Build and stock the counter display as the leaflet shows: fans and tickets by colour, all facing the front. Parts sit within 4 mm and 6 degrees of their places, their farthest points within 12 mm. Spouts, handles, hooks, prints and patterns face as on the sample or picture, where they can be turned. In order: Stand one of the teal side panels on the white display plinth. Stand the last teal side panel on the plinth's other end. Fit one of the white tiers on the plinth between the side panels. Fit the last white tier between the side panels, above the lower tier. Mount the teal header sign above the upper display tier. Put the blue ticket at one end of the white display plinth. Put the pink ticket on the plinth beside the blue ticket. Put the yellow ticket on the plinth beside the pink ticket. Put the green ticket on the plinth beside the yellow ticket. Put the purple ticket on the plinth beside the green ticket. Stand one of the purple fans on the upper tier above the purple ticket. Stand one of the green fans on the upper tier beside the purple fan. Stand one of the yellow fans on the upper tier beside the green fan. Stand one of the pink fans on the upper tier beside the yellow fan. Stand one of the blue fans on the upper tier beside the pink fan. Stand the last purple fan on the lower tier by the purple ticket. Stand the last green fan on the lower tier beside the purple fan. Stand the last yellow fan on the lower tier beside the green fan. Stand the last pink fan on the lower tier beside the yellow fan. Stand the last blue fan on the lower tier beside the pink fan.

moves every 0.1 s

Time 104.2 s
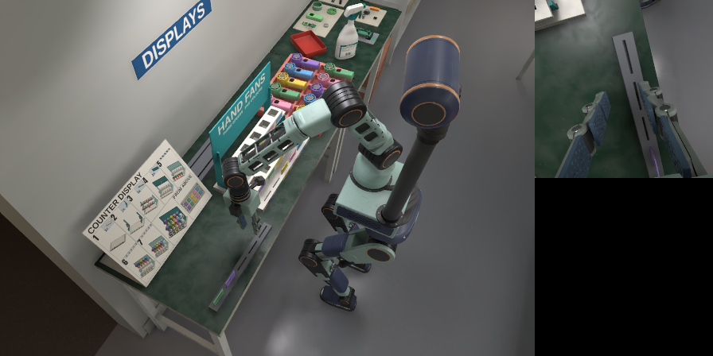C555 R485794408513599494586486452042e548676433

R476497450
R476497451
R476496452
R476496452
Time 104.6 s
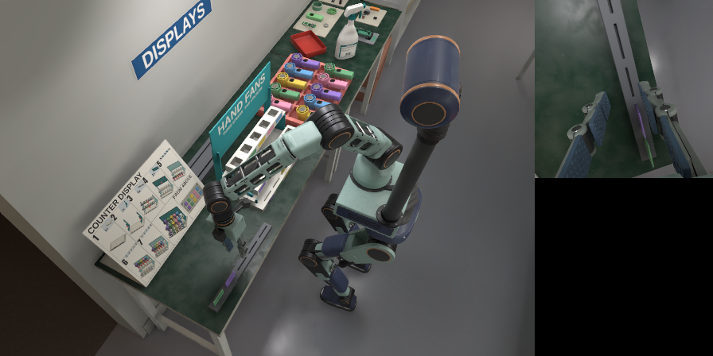C555 R474792386513599494586486452042e540686422

R476497451
R476498452
R477500455
R479503459
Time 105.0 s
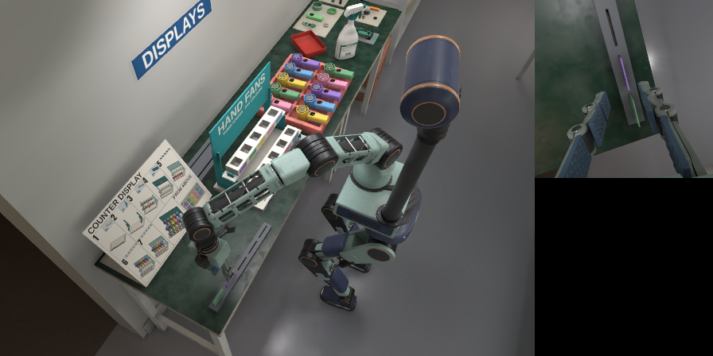C555 R465792368513599494586486452042e531702413

R486507472
R492508484
R496505493
hold
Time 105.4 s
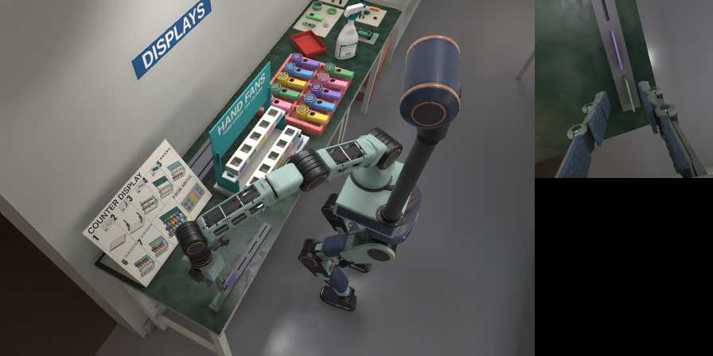C555 R461795360513599494586486452042e527713409

R500499500499500501500
R500499501
hold
hold
hold
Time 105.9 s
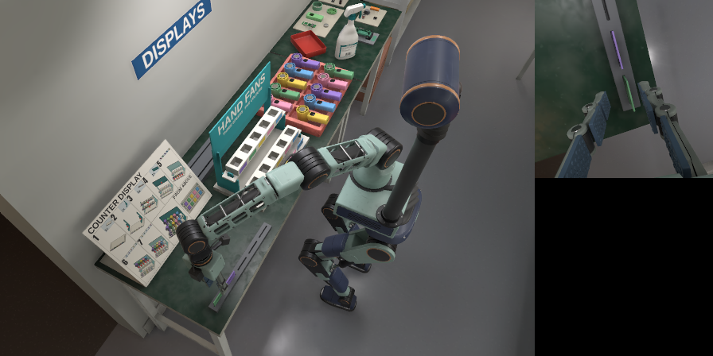C555 R461795360512599493587486452042e527712409

R501502497501501502476
R501505495503501504500
R503510492504501507500
R503515491505501509500
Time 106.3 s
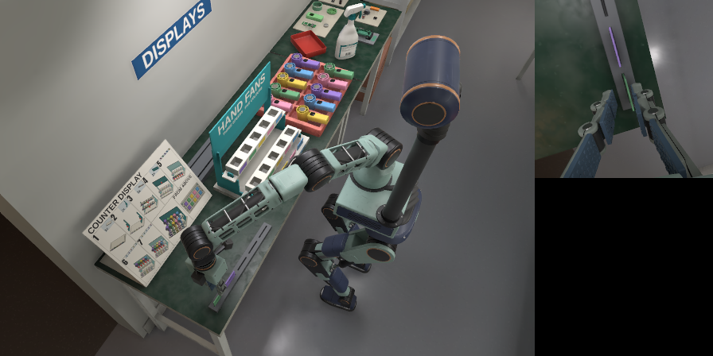C555 R462797358506600496586493450018e530711406

R503516492504501507500
R501514497
R500508500
R500503500
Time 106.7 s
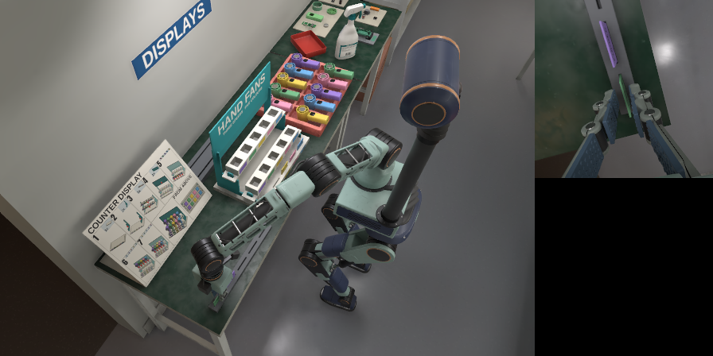C555 R462803356500600500586500449018e533711403

hold
R500500500500500500482
hold
hold
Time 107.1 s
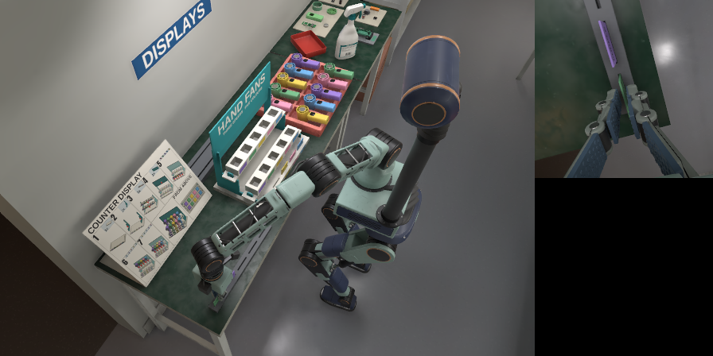C555 R462803356500600500586500449006e533711403

hold
hold
hold
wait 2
R500494500
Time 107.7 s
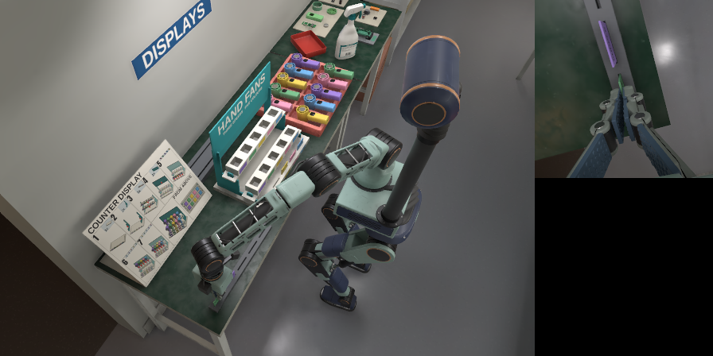C555 R462803356500600500586500449002e533711403

R499486500
R497477501
R495474505
R495480517
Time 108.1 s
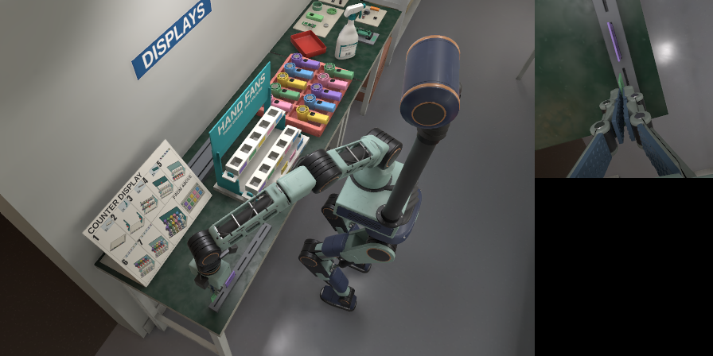C555 R461793358500600500586500449002e534709404

R497487530
R505493541
R513495547
R518496549
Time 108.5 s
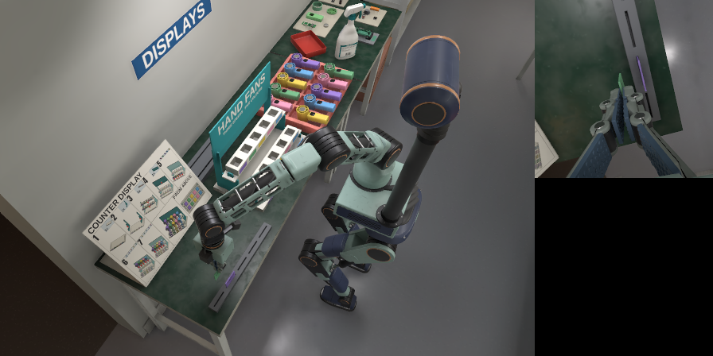C555 R464790376500600499586500449002e538695412

R521497550501500500500
R522498549
R523498547
R523499548
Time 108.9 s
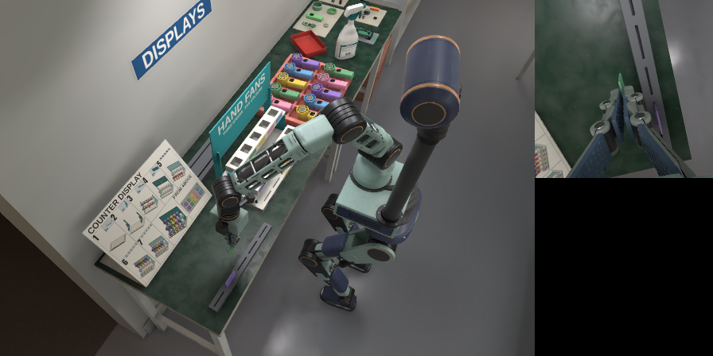C555 R474789397499600499586501449002e547681423

R524499547
R524500547
R524500547
R525501547501500500500
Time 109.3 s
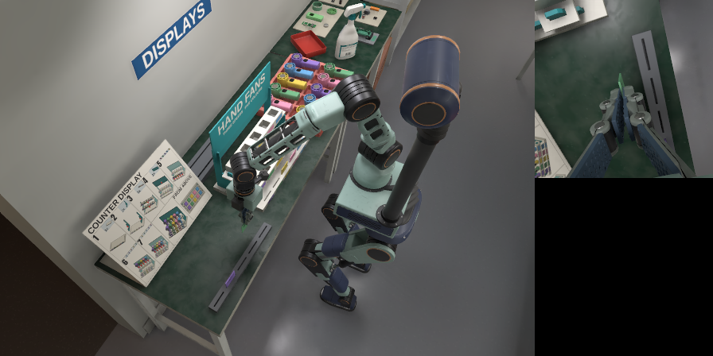C555 R484789418499600500586501449002e555672434

R525501547501499500500
R525502547501499500500
R524502546502499500500
R524503546502499501500
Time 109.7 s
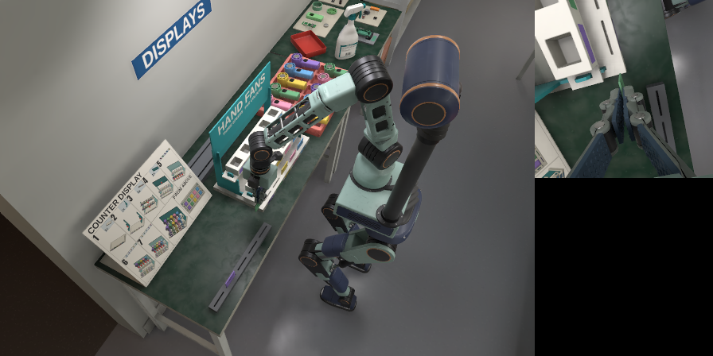C555 R495790438498600501587503451002e564666444

R525504547
R525505547
R524506545501499500500
R522507544
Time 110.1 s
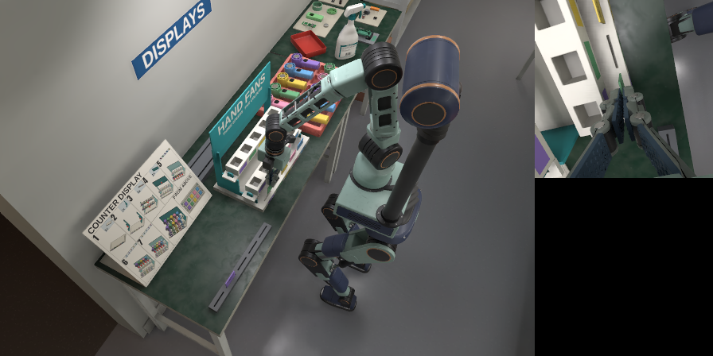C555 R506793458496600501588504452002e572663453

R519508539501499501500
R513508527
R507506516
R503504508
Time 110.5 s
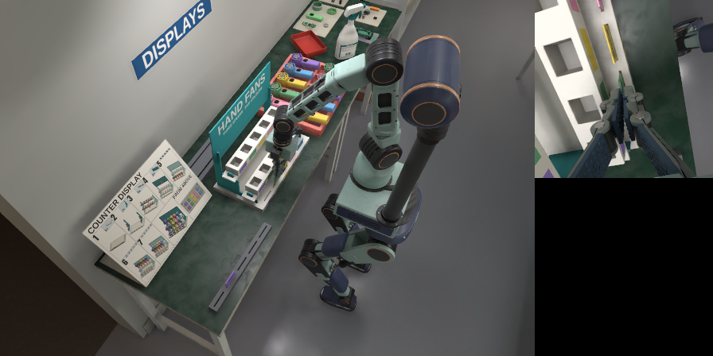C555 R510795468495600501588505452002e574662456

hold
R500500500
hold
hold
hold
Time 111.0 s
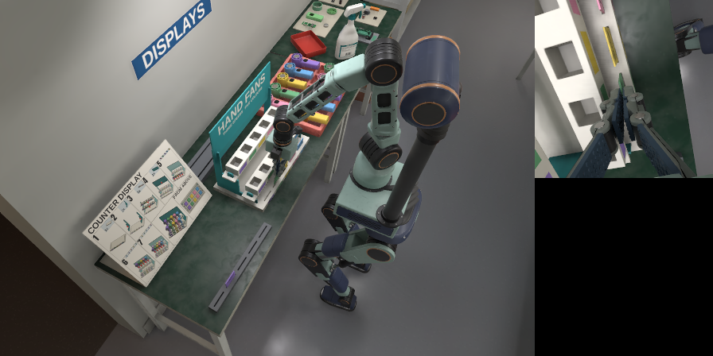C555 R511796469496600502588505452002e573662456

R499502499
R497504498500500499500
R497505498
R499506499500501499500
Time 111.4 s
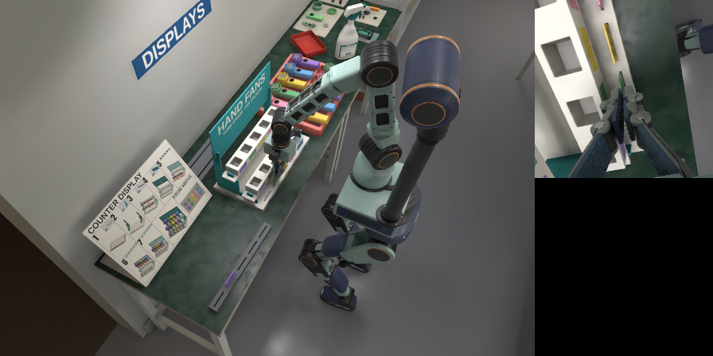C555 R510797468497600502588504452002e571663455

R500506499
R499508500
R500510500e490503494
R500511500e490503493
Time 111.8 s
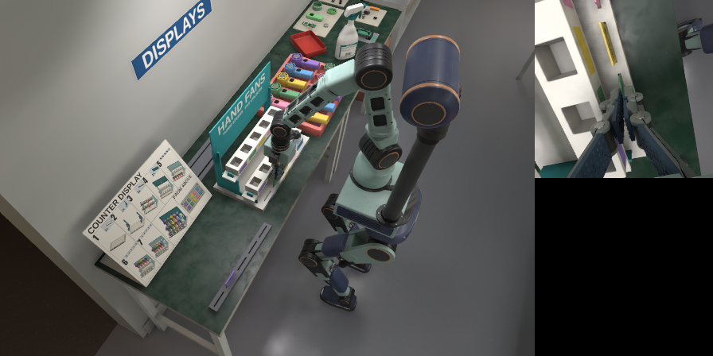C555 R510801468497600502587503451002e567664453

R500507500
hold
hold
hold
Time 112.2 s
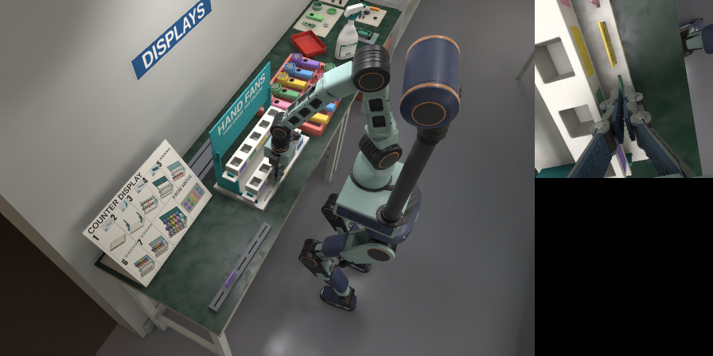C555 R510802468497600502587504451002e565665452

R500500500500499500510
hold
R500500500500500500504
R500499500501500503500
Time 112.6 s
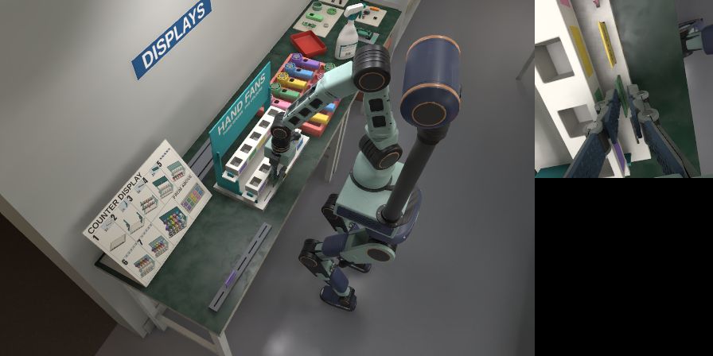C555 R510802468496600502588504452011e566664453

R498498500502500505500
hold
R500500500501500501500
R500500500
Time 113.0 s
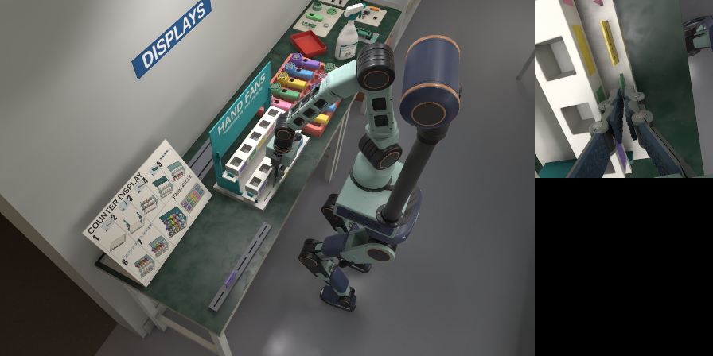C555 R509802468492600504587509452005e568664453

hold
hold
hold
hold
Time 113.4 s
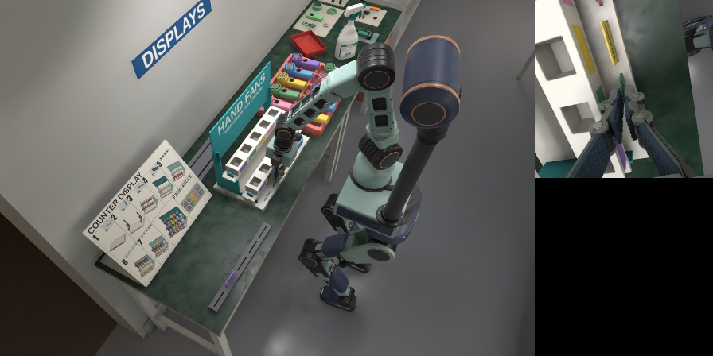C555 R509802468492600504587509452005e568664453

hold
hold
hold
hold
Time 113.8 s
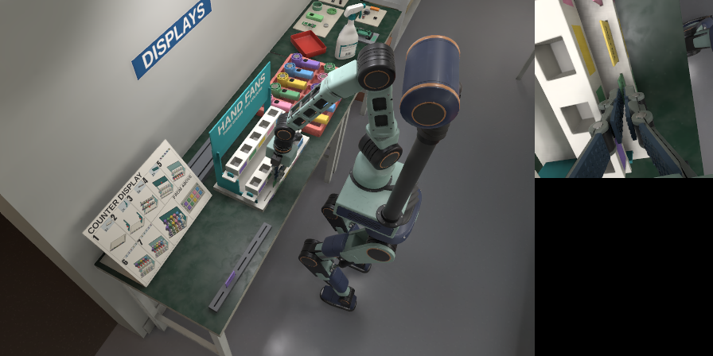C555 R509802468492600504587509452005e568664453

hold
hold
hold
hold
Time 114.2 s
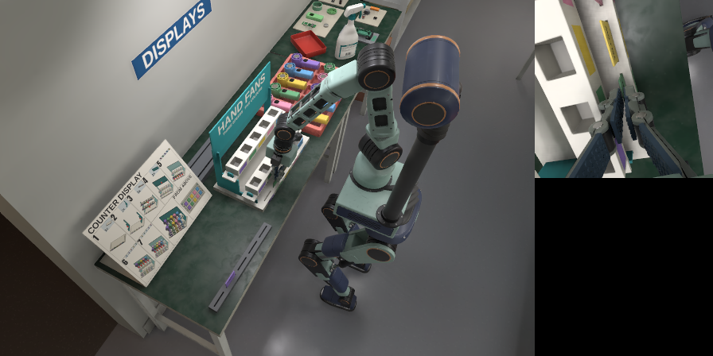C555 R509802468492600504587509452005e568664453

hold
R500493500
R499486499
R497482492
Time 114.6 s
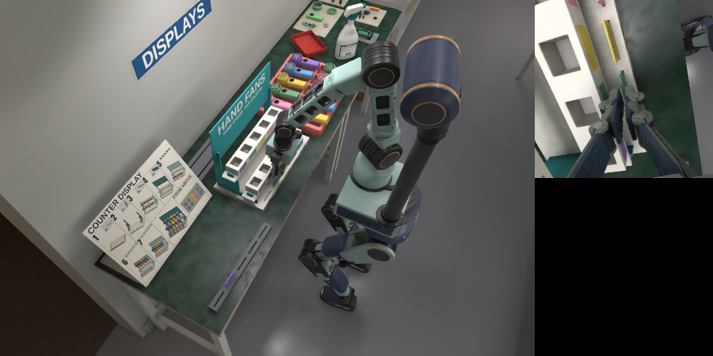C555 R509798468492600504587509452005e571663454

R493482482499500498500
R487487467498500496500
R482494455497501494537
R480500450496501493500
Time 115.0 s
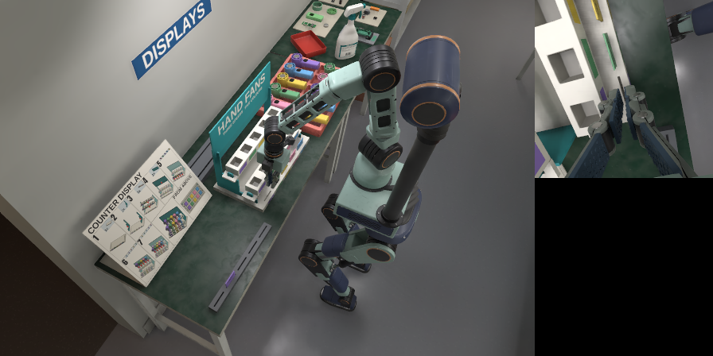C555 R503793452499600501587502451011e570663451

R479503450496500494500
R479504448496500494500
R479503447496500494500
R479502450496500495500
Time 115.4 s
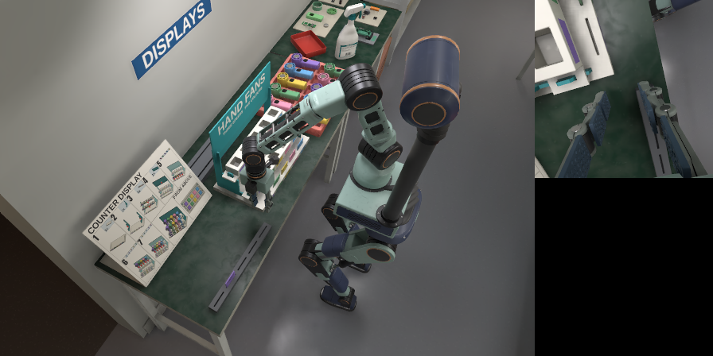C555 R495794432508600497587492451042e558669440

R479501450496500495500
R478500449
R477498449
R477495450
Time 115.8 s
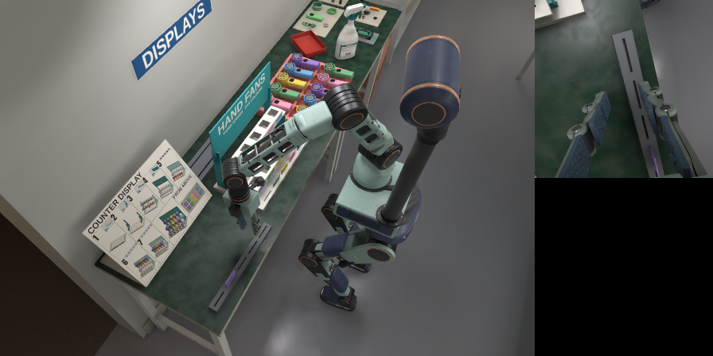C555 R484794407513599494586486452042e548677431

R477495452
R477495451
R477496450
R477499454
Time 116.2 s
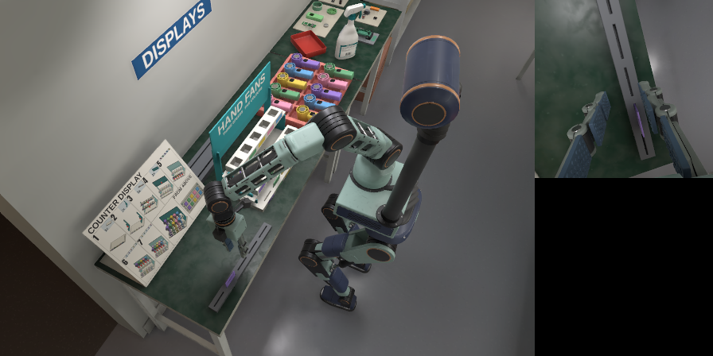C555 R474792386513599494586486452042e541686421

R479503458
R486507471
R493508485
R496505495
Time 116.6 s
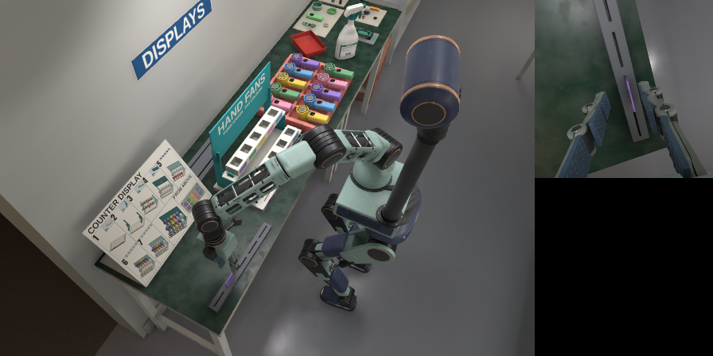C555 R469795375513599494586486452042e536696414

R498502499
hold
hold
R501502498500501502476
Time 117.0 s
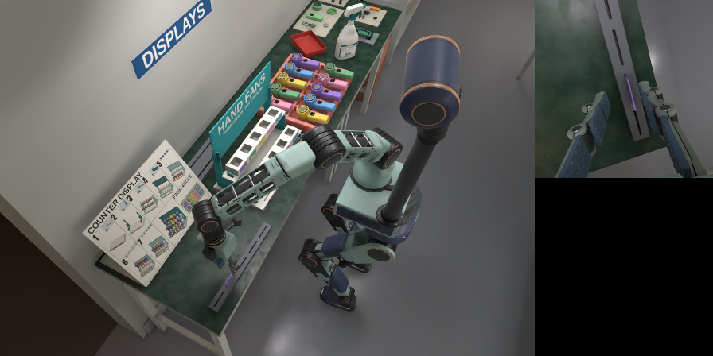C555 R469795375512599494586487452042e535696414

R503505495502501505500
R505510491504501508500e516497485
R505514490505501509500e518498482
R504515493503501506500e511501487
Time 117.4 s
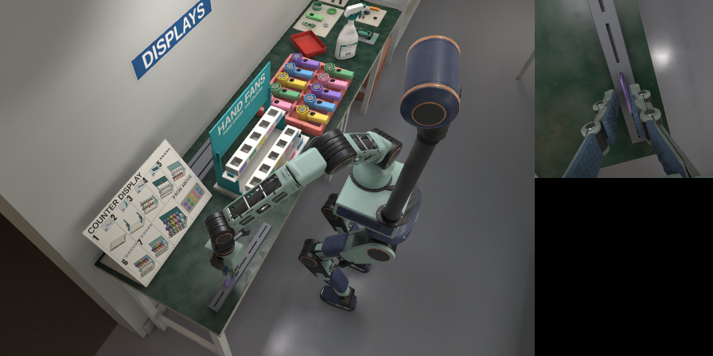C555 R471799372502600498586497450018e541695409

R502514497
R500509500501500501500
hold
R501500499500500500500
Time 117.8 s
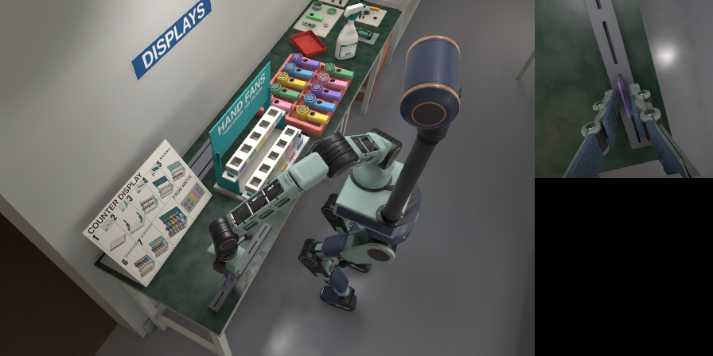C555 R471803371500600500586500449018e542696407

R500500500500500500482
hold
hold
hold
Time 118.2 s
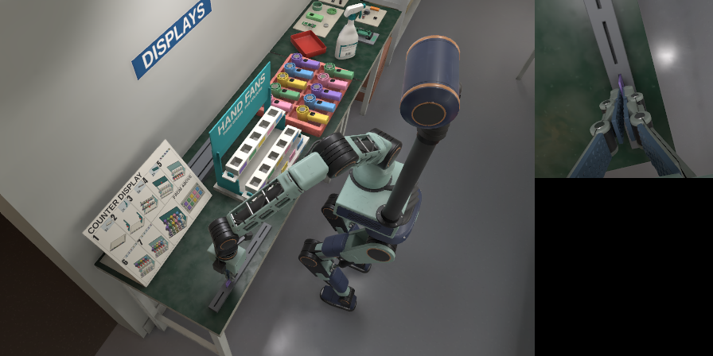C555 R471803371500600500586500449002e542696407

hold
hold
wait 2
R500493500
R500485501
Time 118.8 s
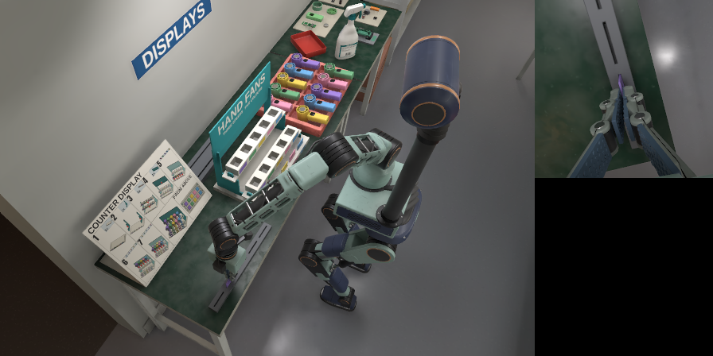C555 R471802371500600500586500449002e543695407

R502478506
R506477513
R512481528
R517489542
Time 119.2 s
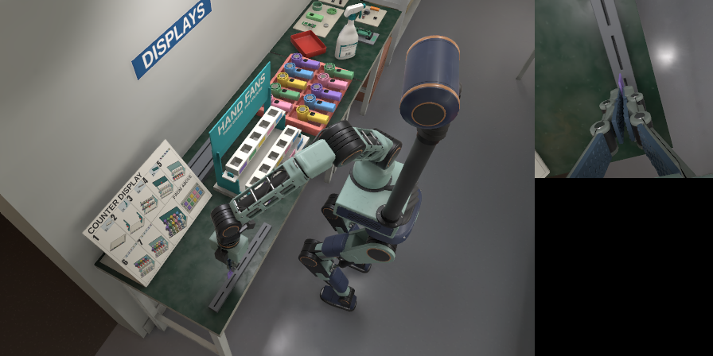C555 R473794376499600500586501450002e547688412

R519497549500500499500
R519502552
R516504551
R516504553
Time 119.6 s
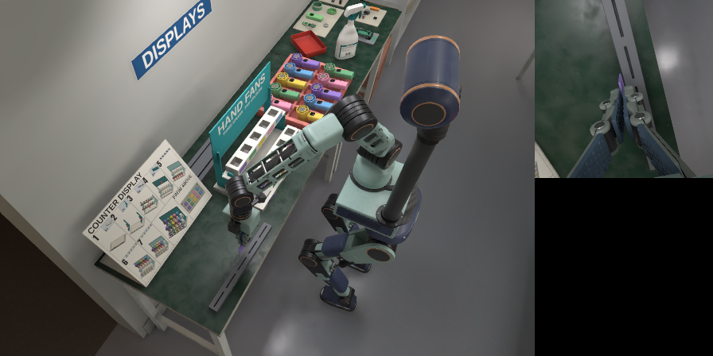C555 R482793400499600499586500450002e553677424

R517502552
R518501551501500500500
R520500552501499501500
R521500551502499501500
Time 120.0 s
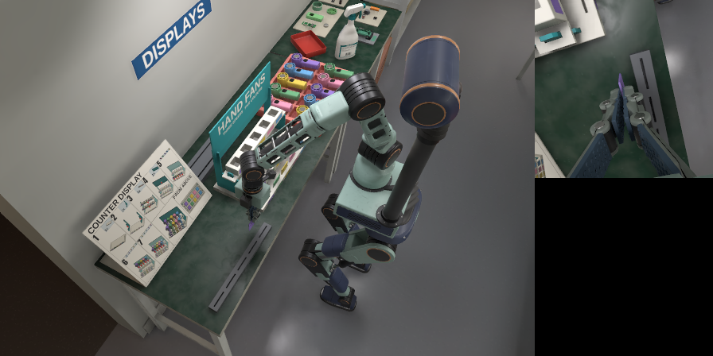C555 R490794422498600499587501450002e559670435

R522501552502499501500
R521502550502499501500
R520503548502499501500
R518503543
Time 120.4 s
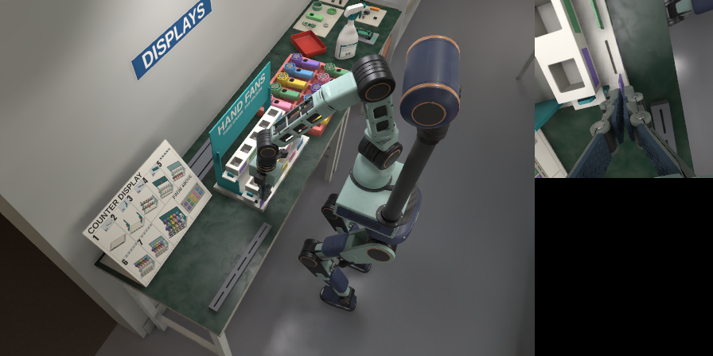C555 R499794444496600501587504452002e566665445

R512503531
R507504520501500500500
R503503509
hold
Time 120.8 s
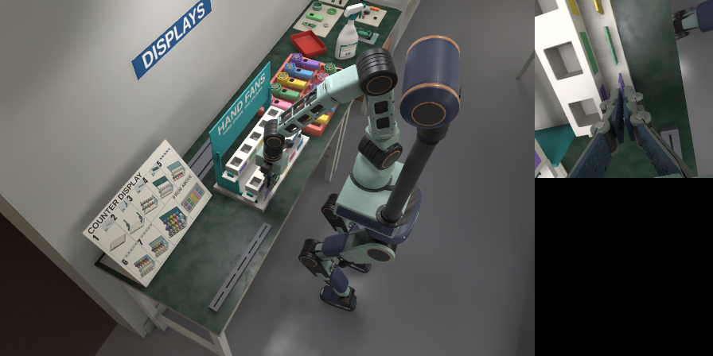C555 R503796454496600502587505452002e568664449

R500500500
hold
hold
R498502499
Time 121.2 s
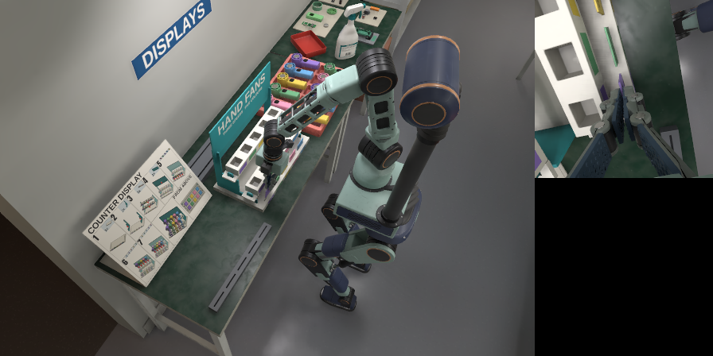C555 R503796454496600502587505452002e568664449

R497504498499500500500
R497505497
R498505498499499500500
R499506499
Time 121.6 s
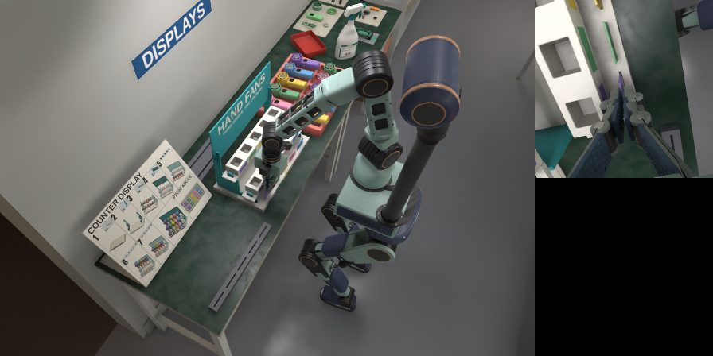C555 R501798453496600501588504452002e566665448

R499508500500500500500
R500510500
R500511500
R500507500
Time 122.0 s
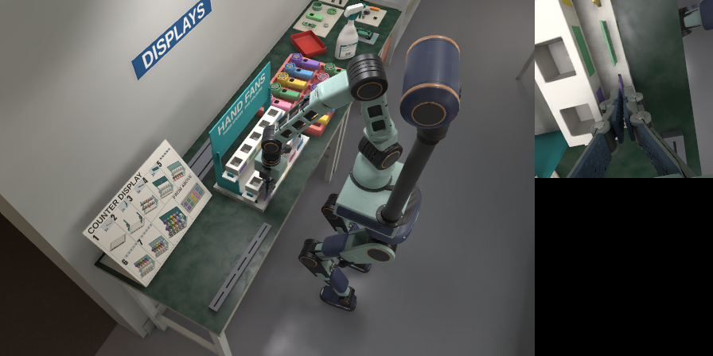C555 R501802453496600501588504452002e562666446

hold
hold
hold
hold
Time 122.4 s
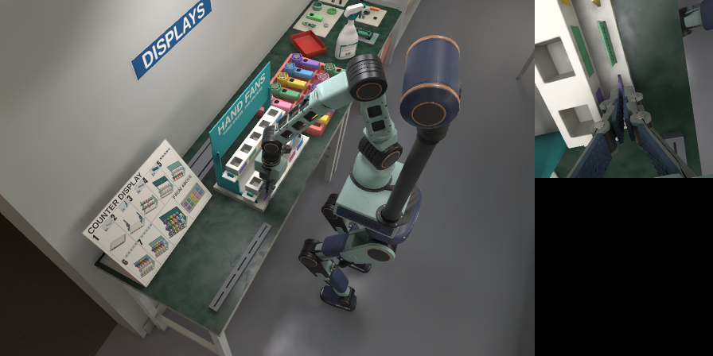C555 R501802453496600501588504452002e562667446

R500500500500500500510
hold
hold
R500499500501500502500
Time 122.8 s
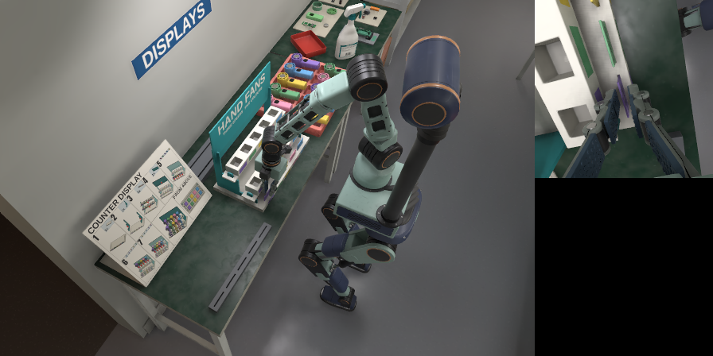C555 R502802453496600502588504452016e562667446

R498498501502500505500
R498498501502500504492
R499499500
hold
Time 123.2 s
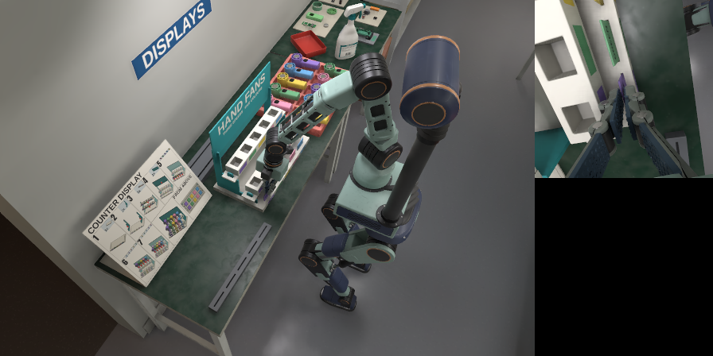C555 R501802453491600504587509452006e564666446

hold
hold
hold
hold
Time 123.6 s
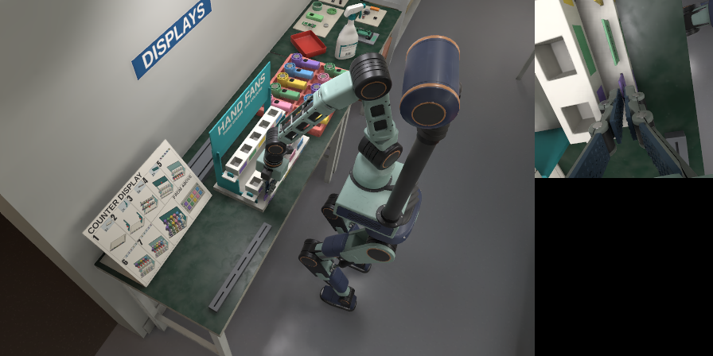C555 R501802453492600504587509452006e564666446

hold
hold
hold
hold
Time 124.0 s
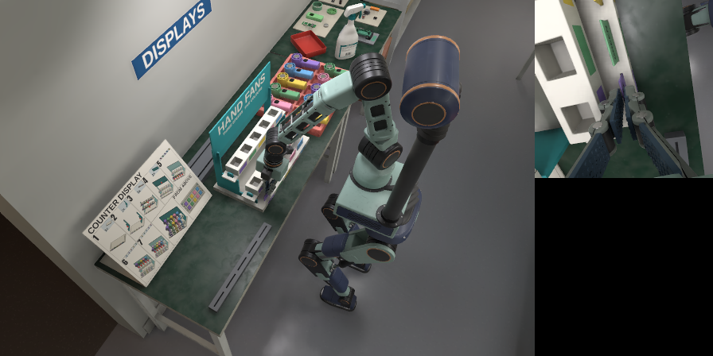C555 R501802453492600504587509452006e564666446

hold
R500493500
R500486500500499500500
R501484501499495500500
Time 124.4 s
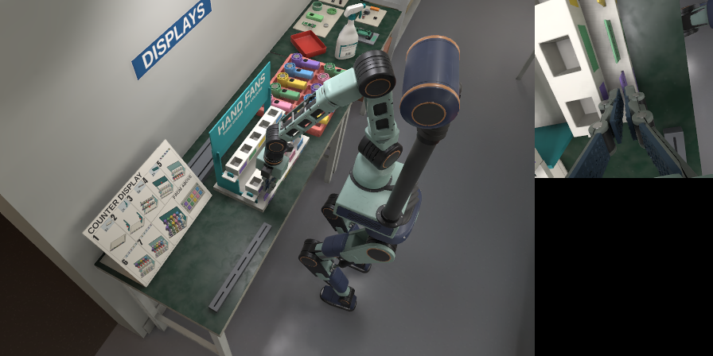C555 R501798453492600503588509454006e567665447

R502486501498491499500
R502488502496487498500
R502491502495484497500
R503493503495482496500
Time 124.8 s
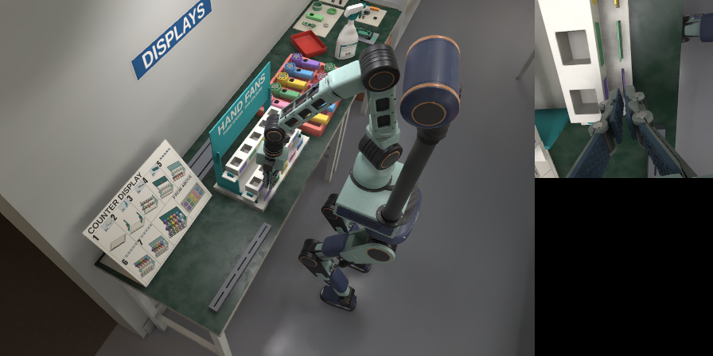C555 R502794454494600497595505469006e570663452

R505493504495482496540
R506494504495482497540
R506494505495482497540
R507495505495482497535
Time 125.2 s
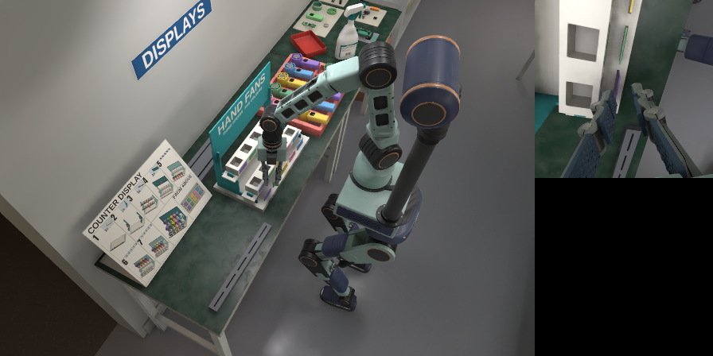C555 R505790456502599488600498499031e569663454

R507496505494482497500
R507497505495482497500
R507497506495482496500
R508497506495482496500
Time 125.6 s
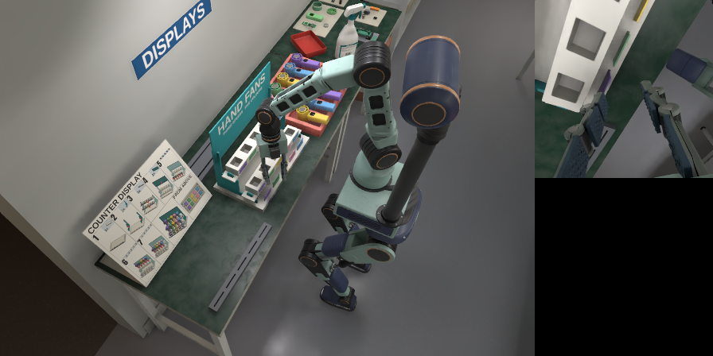C555 R508789458510598481596495527047e566664456

R508498506495482497500
R509500505495482497500
R508500504495482497500
R508500503495482497500
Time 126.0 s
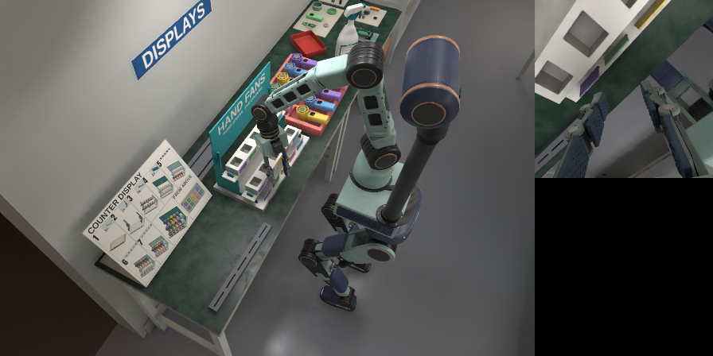C555 R511788460520595478585494552047e563665457

R509500502495482497500e489504498
R509499503495482497500
R509498504495482497500
R509498505495482496500
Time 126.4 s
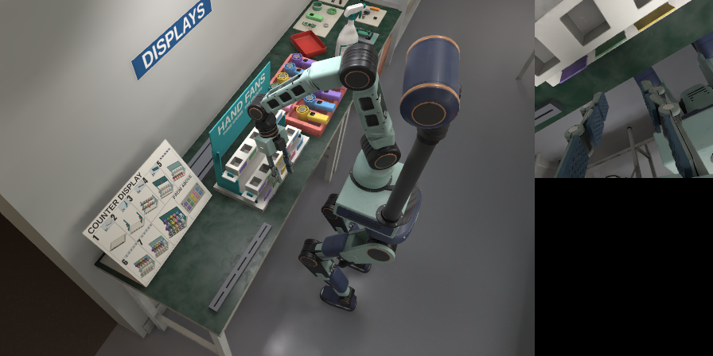C555 R515788461530593477568496573047e559667457

R508497505495482496500
R507497505495483497500
R507497505496485498500
R506498504497489498500
